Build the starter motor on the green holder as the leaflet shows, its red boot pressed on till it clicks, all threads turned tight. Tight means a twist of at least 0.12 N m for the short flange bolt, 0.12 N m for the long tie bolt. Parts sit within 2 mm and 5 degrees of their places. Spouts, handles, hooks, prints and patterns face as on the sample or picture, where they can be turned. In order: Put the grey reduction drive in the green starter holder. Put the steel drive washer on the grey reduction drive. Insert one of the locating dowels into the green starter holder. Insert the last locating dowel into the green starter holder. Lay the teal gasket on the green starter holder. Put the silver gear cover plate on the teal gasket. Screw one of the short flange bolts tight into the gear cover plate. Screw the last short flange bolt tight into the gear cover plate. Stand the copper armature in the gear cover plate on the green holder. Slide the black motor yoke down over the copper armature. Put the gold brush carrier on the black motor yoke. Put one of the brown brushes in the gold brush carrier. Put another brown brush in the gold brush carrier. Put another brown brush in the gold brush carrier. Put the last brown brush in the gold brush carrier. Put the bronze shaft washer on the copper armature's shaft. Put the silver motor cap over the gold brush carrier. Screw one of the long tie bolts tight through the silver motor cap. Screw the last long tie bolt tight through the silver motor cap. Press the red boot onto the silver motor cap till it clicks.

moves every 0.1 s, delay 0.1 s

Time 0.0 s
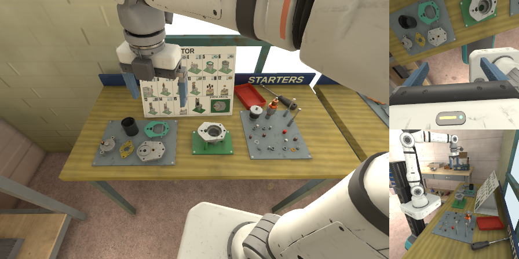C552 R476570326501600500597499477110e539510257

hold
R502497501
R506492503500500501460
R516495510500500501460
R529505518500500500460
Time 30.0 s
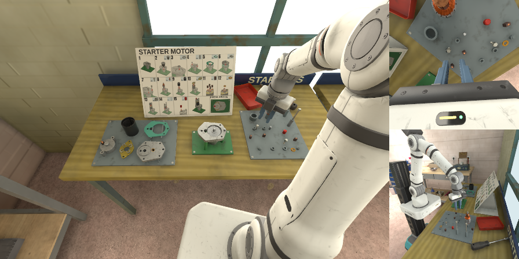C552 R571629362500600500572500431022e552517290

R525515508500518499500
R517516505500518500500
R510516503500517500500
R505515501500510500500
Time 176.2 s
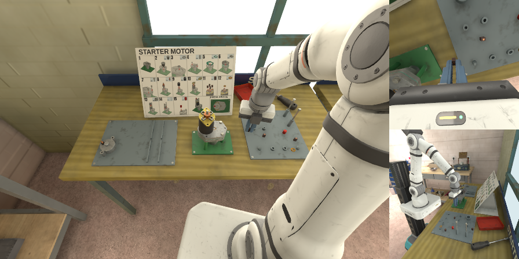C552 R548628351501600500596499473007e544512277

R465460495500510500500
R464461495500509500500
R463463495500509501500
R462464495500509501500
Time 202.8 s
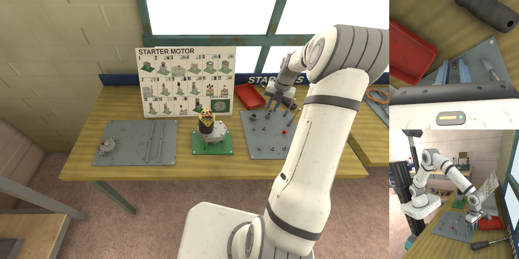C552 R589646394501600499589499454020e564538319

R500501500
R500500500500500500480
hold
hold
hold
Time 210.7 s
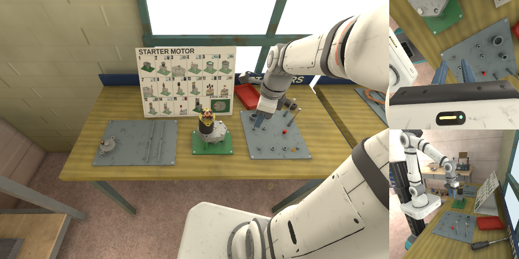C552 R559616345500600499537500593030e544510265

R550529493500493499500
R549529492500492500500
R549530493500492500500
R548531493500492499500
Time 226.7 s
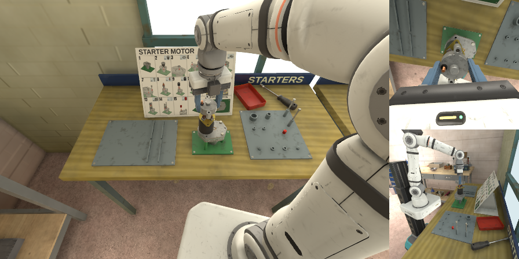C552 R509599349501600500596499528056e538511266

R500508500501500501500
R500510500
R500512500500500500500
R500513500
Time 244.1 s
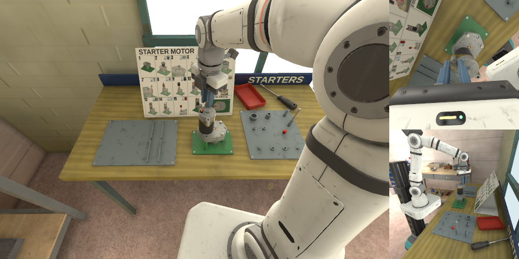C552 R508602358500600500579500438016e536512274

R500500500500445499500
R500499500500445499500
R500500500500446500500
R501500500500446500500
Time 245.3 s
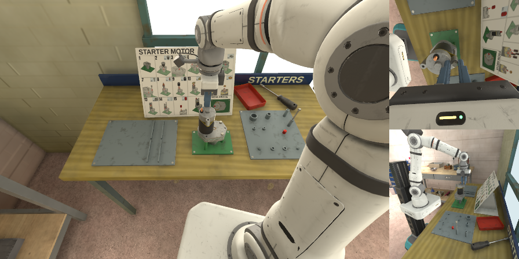C552 R508602358500600500482500598016e536512274

R500500500500445499500
R500500500500446499500
R500500500500450500500
R500500500500468500500
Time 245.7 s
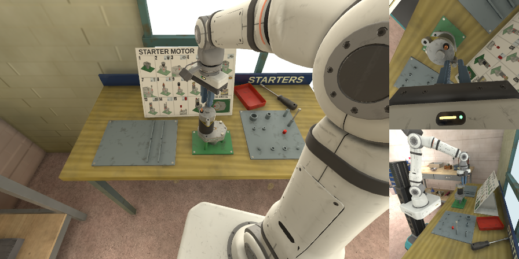C552 R508602358501600500418500557016e536512274

R500500500
hold
R500499500500500500484
hold
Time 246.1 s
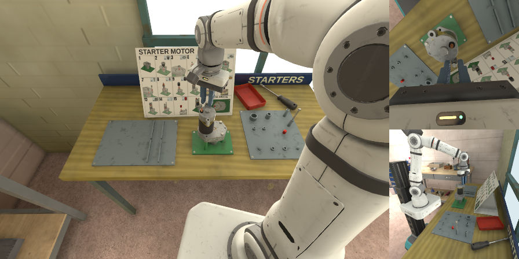C552 R508602358501600500412501548016e536512274

R500500500
hold
R500500500500504500500
R500500500500523501500
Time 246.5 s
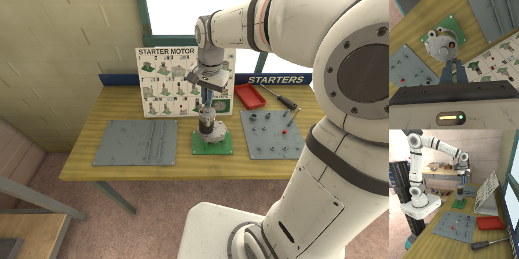C552 R508602358501600500413501550009e536512274

R500500500500543501500
R500500500500553500500
R501500500500555500500
R501500500500555500500
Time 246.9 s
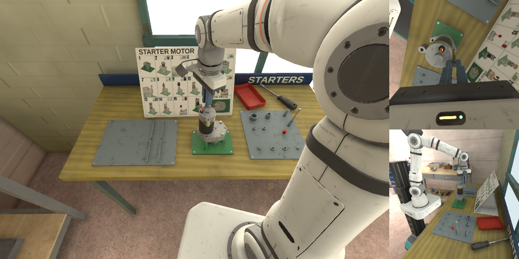C552 R508602358500600500467500594009e536512274

R501500500500555500500
R501500499500555500500
R501500499500555500500
R501500499500555500500
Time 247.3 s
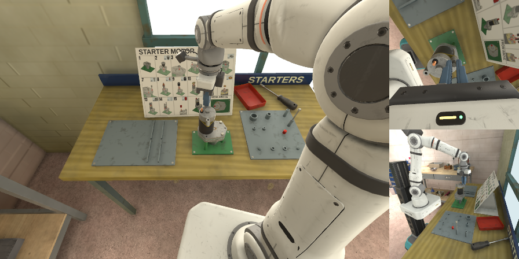C552 R508602358501600501546499589009e536512274

R501500499500555501500
R501500499500555501500
R500500498499555501500
R500500498499555500500
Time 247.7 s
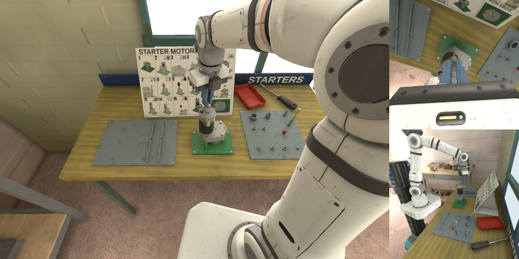C552 R508602358500600501596499527009e536512274

R500500498499555500500
R500500498499554501500
R500500498499554501500
R500500498499555501500
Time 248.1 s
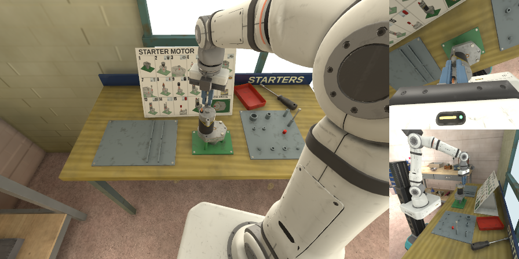C552 R509602358501600500586500449009e536512274

R499500498500555500500
R499500499500555500500
R499500499500555501500
R499500499500555501500
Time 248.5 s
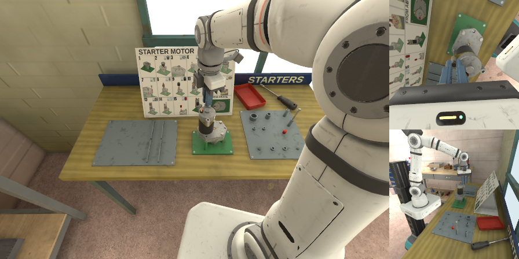C552 R509602358501600500522500402009e536512274

R499500499500555501500
R499499499500555501500
R499499499500555501500
R499499500500555501500
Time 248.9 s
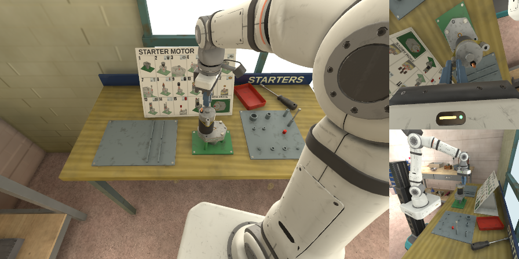C552 R509602358501600500444501417009e536512274

R499499500500551501500
R499499500500532501500
R499499500500512500500
hold
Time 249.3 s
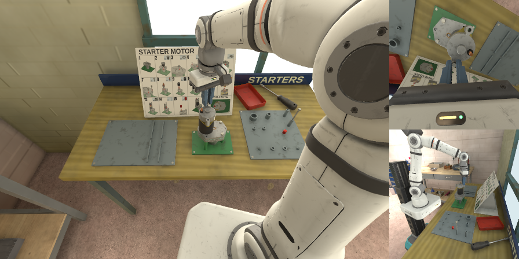C552 R509602358501600500411501454009e536512274

hold
R499499500500500501510
R499499500500500501507
hold
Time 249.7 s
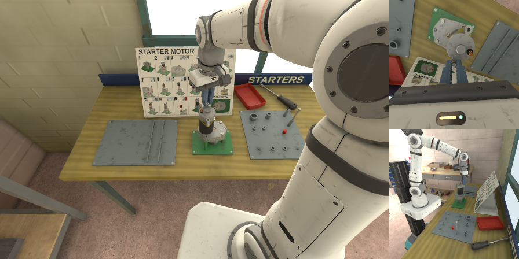C552 R508602358500600500411500455010e536512274

hold
R501500500500496500500
R501500500500477500500
R500500500500457499500
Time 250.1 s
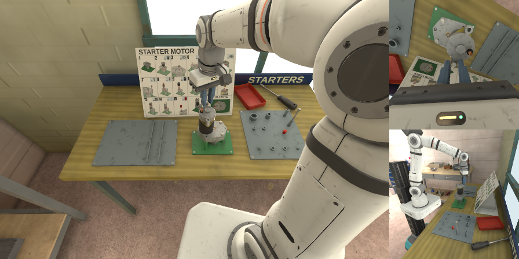C552 R509602358500600500418500442016e536512274

R500500500501448499500
R500500500500446500500
R500500499500446500500
R500500500500446500500
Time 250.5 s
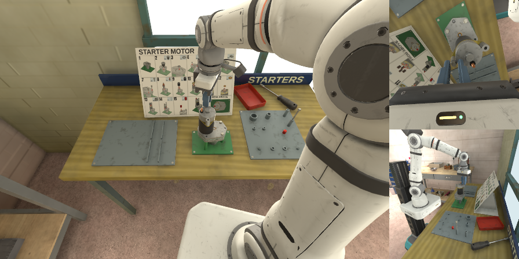C552 R508602358500600500483500401016e536512274

R500500500500446500500
R500500500500446500500
R500500500500446499500
R500499500500446499500
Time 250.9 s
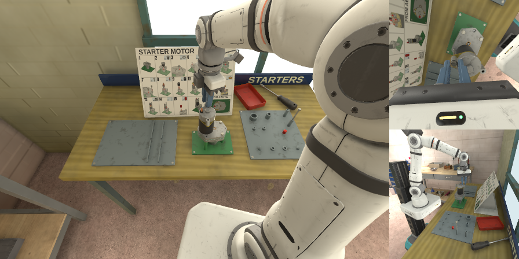C552 R508602358501600500559500419016e536512274

R500500500500446500500
R500500500500445500500
R500500500500445500500
R500499500500446499500
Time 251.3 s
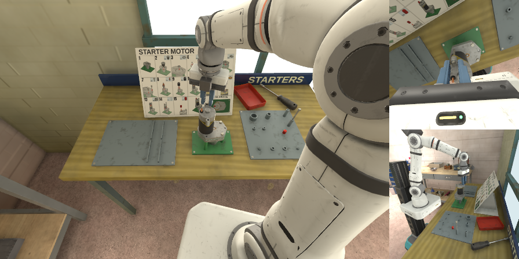C552 R508602358500600500599500487016e536512274

R500500500500446499500
R500500500500446500500
R500500500500446500500
R500500500500446500500
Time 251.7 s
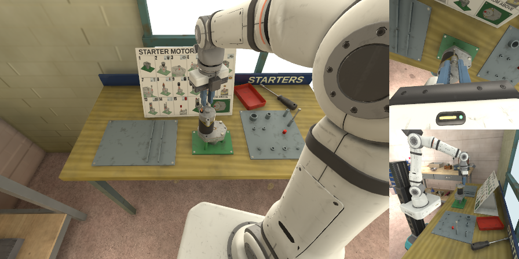C552 R508602358500600500578500562016e536512274

R500500499500446499500
R500500500500446499500
R500499500500446500500
R500500500500446500500
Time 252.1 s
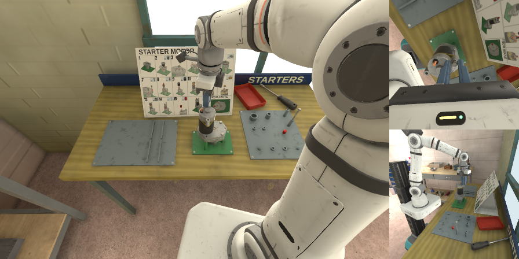C552 R508602358501600500509500600016e536512274

R501500500500446500500
R500500500500445500500
R500499500500445500500
R500499500501450500500
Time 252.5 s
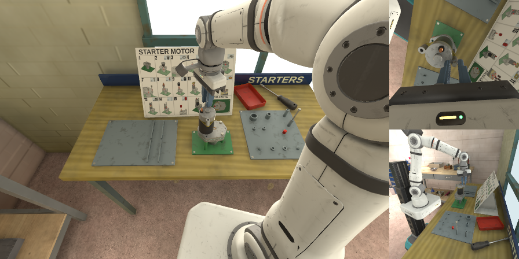C552 R508602358500600500434500575016e536512274

R500500500501469500500
R500500500500488500500
hold
R500500500500500500484
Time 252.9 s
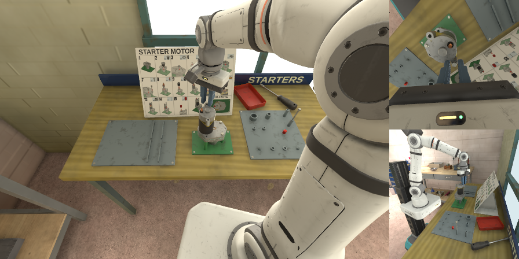C552 R508602358500600500416500554016e536512274

hold
hold
hold
hold
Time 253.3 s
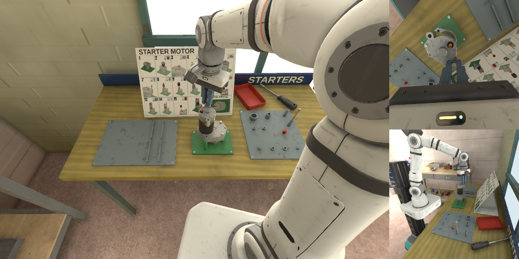C552 R508602358500600500416500554009e536512274

hold
R500500500500504500500
R500500500500523500500
R500500500500542500500
R500500500500552500500
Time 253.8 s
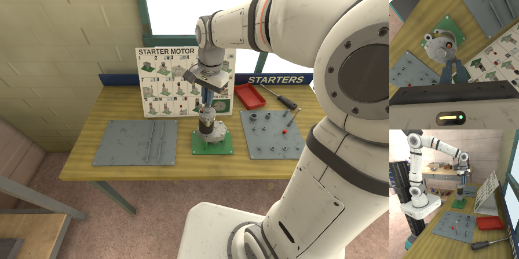C552 R508602358500600501430500572009e536512274

R500500500500554500500
R500500499500554501500
R500500499500554501500
R500500499500554500500
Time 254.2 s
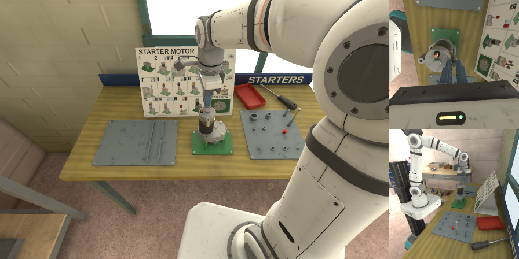C552 R508602358500600501502499600009e536512273

R500500499499554500500
R500500499499554501500
R500500499500555501500
R500500499500555501500
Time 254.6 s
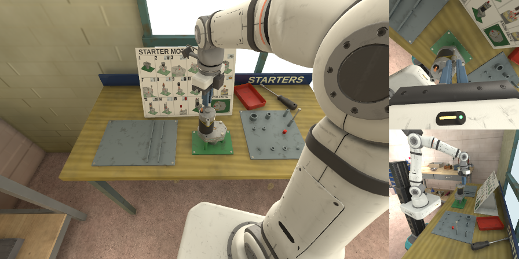C552 R508602358501600501574499568009e536512274

R500499499499554501500
R500499499499554501500
R500499499500554500500
R500499499500554500500
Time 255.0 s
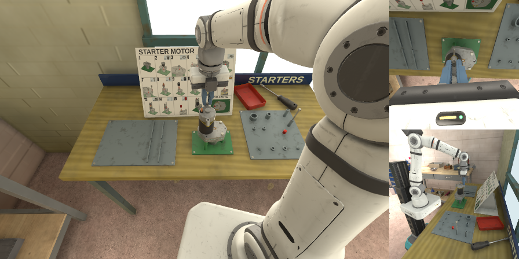C552 R509602358501600500600499494009e536512274

R500499499500554501500
R500499499500554501500
R500499499500555501500
R500499499500555501500
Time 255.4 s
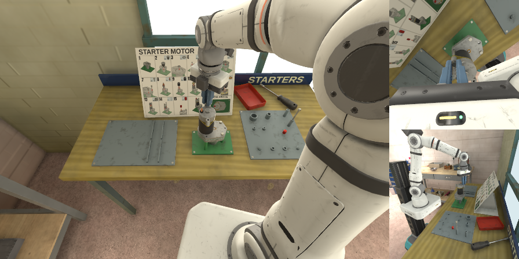C552 R509602358501600500565500424009e536512274

R500499499500554501500
R499499499500554501500
R499499499500554501500
R499499499500554501500
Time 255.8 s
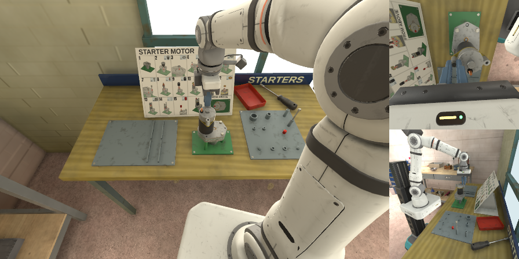C552 R509602358501600500490501401009e536512274

R499499499500554501500
R499499499500554501500
R499499499499551501500
R500499500499532500500
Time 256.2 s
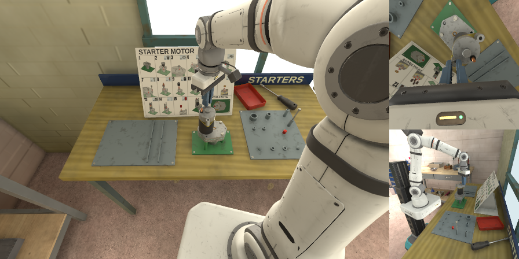C552 R509602358500600501422501438009e536512274

R500499500500512500500
hold
hold
hold
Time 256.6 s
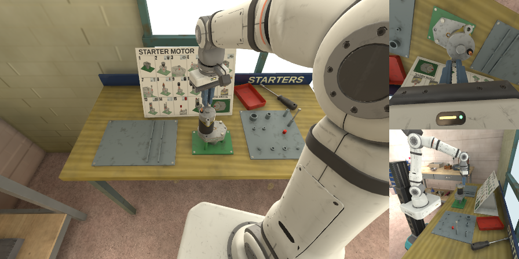C552 R509602358500600500411500454009e536512274

hold
hold
R500498500
hold
hold
R500498500500500500510
R500498500500500500507
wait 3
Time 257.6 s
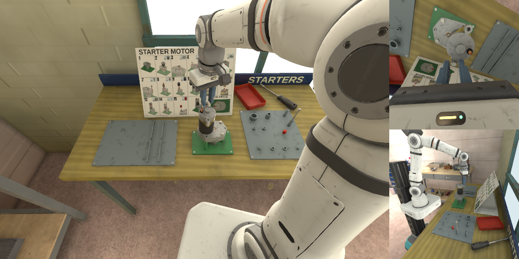C552 R509602358500600500411500454016e536512274

R500501500
R500501500500488500500
R500501500500466500500
R500500499500451500500
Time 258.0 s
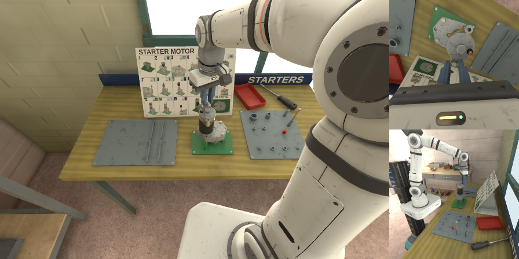C552 R509602358500600500418500443016e536512274

R500500499500447500500
R500500500500446499500
R500500500500446499500
R500500500499446500500
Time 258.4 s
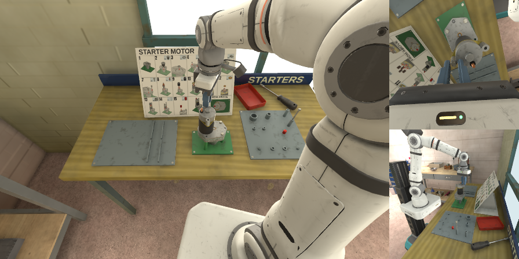C552 R509602358501600500483500401016e536512274

R500500500499446500500
R500500500500446500500
R500499500500446500500
R500499500500445500500
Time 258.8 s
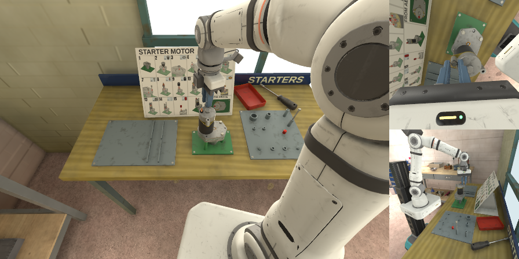C552 R509602358501600500559499419016e536512274

R500500500500445500500
R500500500500446500500
R500500500500446500500
R500500500500446500500
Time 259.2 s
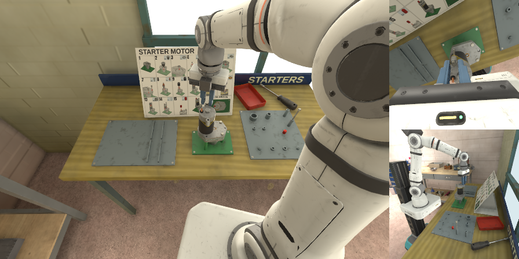C552 R508602358501600500599499487016e536512274

R500500500500446500500
R500499500500446500500
R500500500500446500500
R500500500500446499500
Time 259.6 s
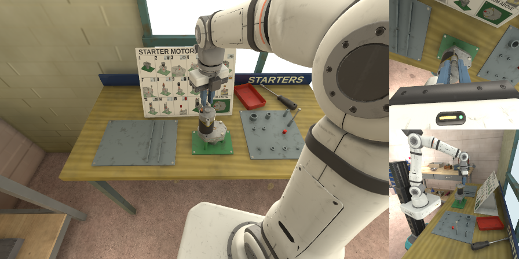C552 R508602358500600500578500562016e536512274

R500500500500446499500
R500500500500446500500
R500500500500446500500
R500499500500445500500
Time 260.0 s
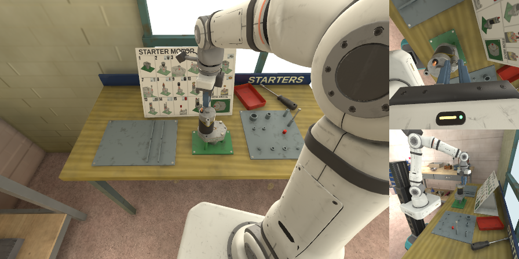C552 R508602358501600500509500600016e536512274

R500499500500445500500
R500500500500446500500
R500500500500446500500
R500500500500458500500
